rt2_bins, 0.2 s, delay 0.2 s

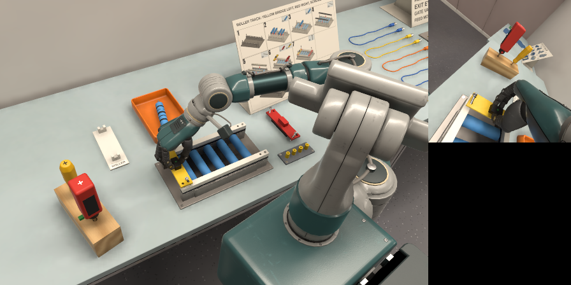R 456 -28 91, 2 2 -100, 22 97 2, 13, tips 16 30 124, 24 58 126, 6 59 125, -10 43 56, -22 42 51. Base. Camera -61 294 865, 50 -43 -75, -61 -79 6

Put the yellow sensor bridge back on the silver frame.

0 127 125 128 128 128 128 255 128 128 128 128 128 128 128 128 128 128 128 128 128 128 128 128 128 128
